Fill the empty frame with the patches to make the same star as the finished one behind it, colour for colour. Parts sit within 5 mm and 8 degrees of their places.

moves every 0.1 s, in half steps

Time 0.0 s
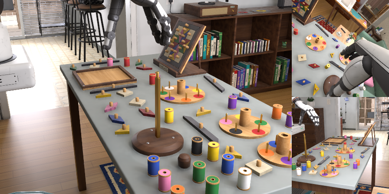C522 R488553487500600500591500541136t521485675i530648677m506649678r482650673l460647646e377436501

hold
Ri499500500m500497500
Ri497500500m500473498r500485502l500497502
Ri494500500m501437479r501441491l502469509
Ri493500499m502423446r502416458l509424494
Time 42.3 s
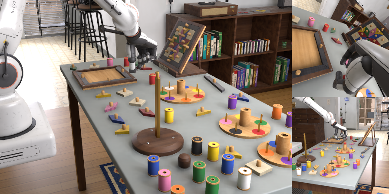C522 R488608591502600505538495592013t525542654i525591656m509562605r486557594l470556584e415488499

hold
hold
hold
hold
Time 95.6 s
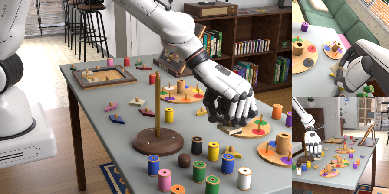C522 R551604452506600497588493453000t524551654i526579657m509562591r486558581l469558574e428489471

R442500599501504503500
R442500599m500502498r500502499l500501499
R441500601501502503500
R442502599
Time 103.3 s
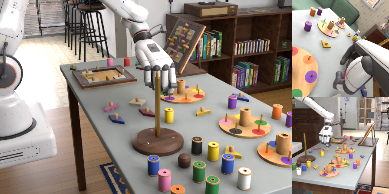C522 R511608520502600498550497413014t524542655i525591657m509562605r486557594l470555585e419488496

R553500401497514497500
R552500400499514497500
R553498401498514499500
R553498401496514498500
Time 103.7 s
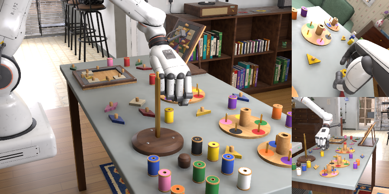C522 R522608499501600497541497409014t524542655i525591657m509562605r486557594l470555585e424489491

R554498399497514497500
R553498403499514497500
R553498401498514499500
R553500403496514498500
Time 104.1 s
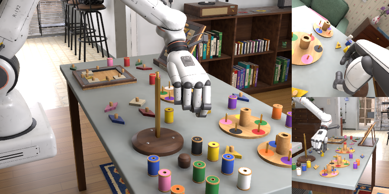C522 R534608477501600497531497405014t524542655i525591657m509562605r486557594l470555585e432492486

R553498401497514497500
R553498403499514497500
R552498405498514499500
R546500413496512498500
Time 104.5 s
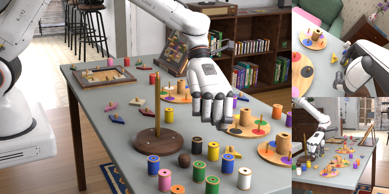C522 R544609459500600497522497402014t524542655i525591657m509562605r486557594l470555585e441497480

R537510431497508497500
R526520452499506497500
R515524474
R506524490
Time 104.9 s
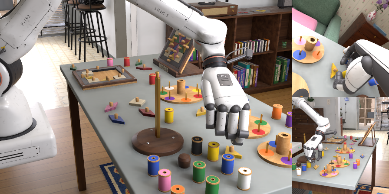C522 R552612445500600497516497401014t524542655i525591657m509562605r486557594l470555585e448502476

R501514498
R499504502498502499500
R499498502
hold
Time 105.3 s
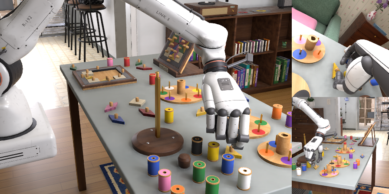C522 R552614444501600496515496401014t524542655i525591657m509562605r486557594l470555585e449503477

R498500499t500503500i500497500
R499508497t500505500i500494500
R500516496i501494500
R500520496t500503500i501494499
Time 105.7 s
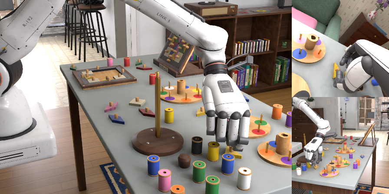C522 R552616444500600496515496401007t524546655i525587657m509562605r486557594l470555585e450504476

R499518497t500502500i501494499
R498514499t500502500i500495500
R497508501t500503500i500495500
R497504501t500504500i500495500
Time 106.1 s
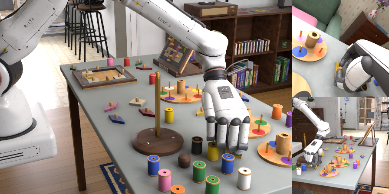C522 R552620444501600496515496401002t524548655i526581657m509562605r486557594l470555585e451505476

Rt500504500i501495500
Rt500500499i500499499
R498498499500498500500t501502498i501497498m500500499r500500498l500501498
Rt501504497i501495496m500500495r500500496l501500496
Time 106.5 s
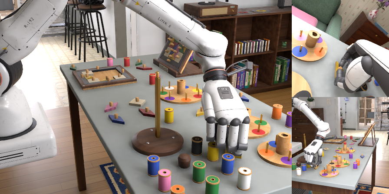C522 R552620444501600496516496401000t524549654i526579657m509562605r486557594l470555585e451505476

Rt501506498r500500496l501501496
R497496501i501494498m500500495r500500496l501501496
R496478505i501495498m500500496r500500496l501501496
R491458511500498500500m500500496r500500496
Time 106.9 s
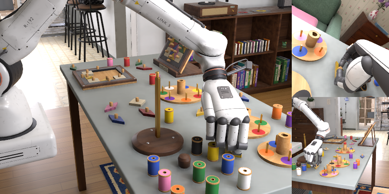C522 R552619444501600496516496401000t525550654i526578656m509562599r486557588l470557579e451505476

R482436527500494500500m500500496r500501496l500501497
R471428544500490500500m500500496r500501496l500501497
R461446564500486500500m500500496r500501496l500501497
R455474574500482500500m500500496r499501496l500501497
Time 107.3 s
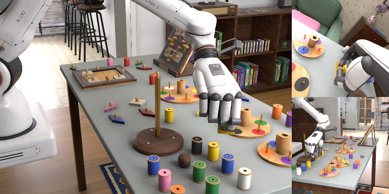C522 R546606453502600495523495403000t525550654i527578656m509562593r486558583l470558575e440496479

R447492587500480500500m500501496l500501497
R443496591500478500500
R439498596502478501500m500501498r500502498l500501499
R440498594501478503500
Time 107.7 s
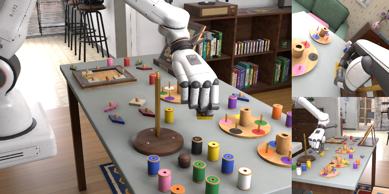C522 R535605473503600495538494408000t525550654i527578656m509563589r486559581l469559573e428490484

R443500593501478503500
R443500593502478501500
R442500595502478501500
R442500595501478503500
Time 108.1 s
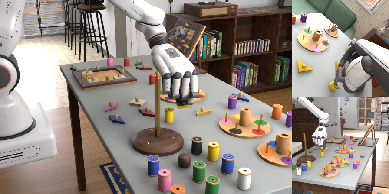C522 R522605493504600495553494415000t525550654i527578656m509564589r486560580l469559572e418486487

R443500593503478503500
R442498595504478502500
R442498595504478502500
R442500595501478503500
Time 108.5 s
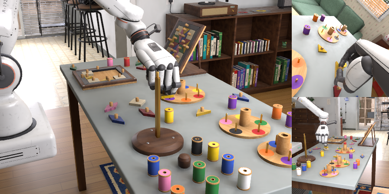C522 R509604514505600496566494425000t525550654i527578656m509564589r486560580l469559572e410484489

R442500595501476503500
R442500595503476503500
R443500593503478503500
R444500596504478502500
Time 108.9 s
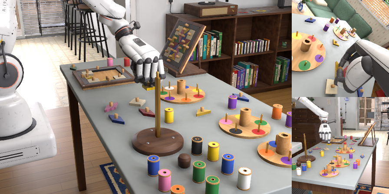C522 R497605534505600496578494437000t525550654i527578656m509564589r486560580l469559572e406484492

R443498598504476502500
R444498596503476503500
R442500595501478503500
R442500595501478503500
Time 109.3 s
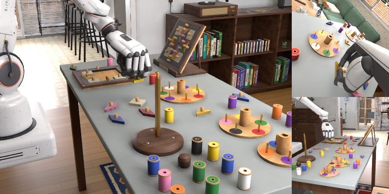C522 R484605555505600497587494451000t525550654i527578656m509564589r486560580l469559572e404485496

R444500596504478502500
R444498594504476502500
R444498594503476503500
R442500595501478503500
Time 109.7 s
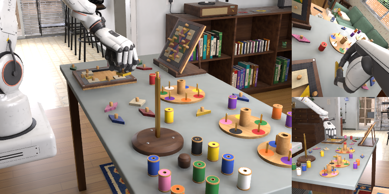C522 R472605576505600498594494466000t525550654i527578656m509564589r486560580l469559572e402486503

R441500597502478501500
R444498596504476502500
R444498594503476503500
R444498594501478503500
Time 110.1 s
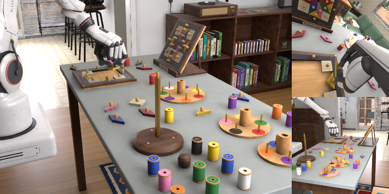C522 R459605596505600498598494483000t525550654i527578656m509564589r486560580l469559572e400489511

R444498596502478501500
R444498594504478502500
R448500585504478502500
R455504574504482502500
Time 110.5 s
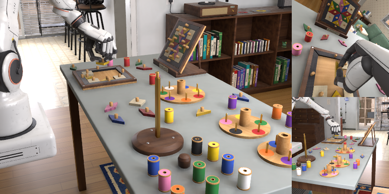C522 R447605616505600499600495498000t525550654i527578656m509564589r486560580l469559572e397494521

R467518555502486501500
R479534537502490501500
R490538520
R497530507
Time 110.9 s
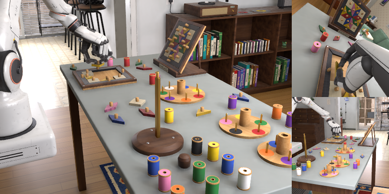C522 R441611625505600499600495506000t525550654i527578656m509564589r486560580l469559572e396498528

R500514500
R501502498
hold
hold
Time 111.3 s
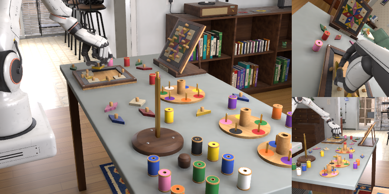C522 R441613626505600500600495506000t525550654i527578656m509564589r486560580l469559572e396499528

hold
hold
R502498496
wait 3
R501500498
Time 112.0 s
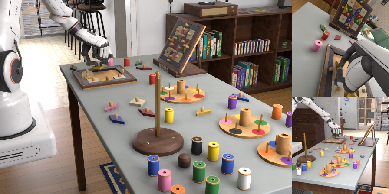C522 R441613625505600500600495506000t525550654i527578656m509564589r486560580l469559572e396499528

R501504498
R498508499
R498510499
R501510498
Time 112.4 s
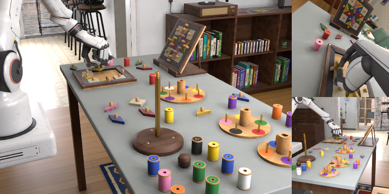C522 R441615626505600500600495506000t525550654i527578656m509564589r486560580l469559572e396499529

R501508498
R501508498
R498508499
R500508500
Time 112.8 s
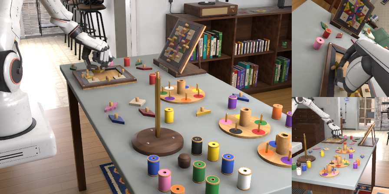C522 R441617626505600500600495506000t525550654i527578656m509564589r486560580l469559572e396500530

R500506500
hold
R499500497
hold
hold
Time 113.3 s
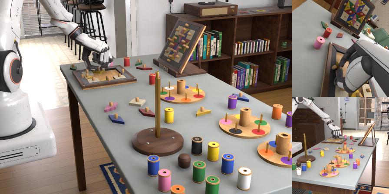C522 R441618626505600500600495506000t525550654i527578656m509564589r486560580l469559572e396501531

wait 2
R501498498t501504498i500496498
R501496498t500501500i500499500
Rt500499500i500501500
Rt500499500i500501500
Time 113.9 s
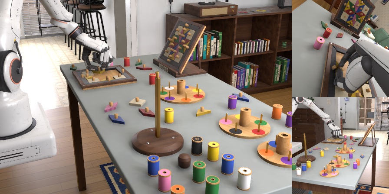C522 R442618626505600500600495506001t525549655i526579657m509564589r486560580l469559572e396501530

R498496499t500498500i500502500
R498492499t500498500i500502500
R501480498t500494500i499508499m500499503r500499502l500499502
R504464495t500493500i499510500m500499508r500496504l500500504
